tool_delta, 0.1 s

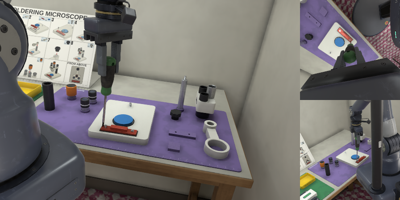R -85 195 566, 0 100 -1, -62 -1 -79, 31. Base. Camera 1177, 4 43 90, 100 -9 0

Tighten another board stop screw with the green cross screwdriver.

R499502502501499537490
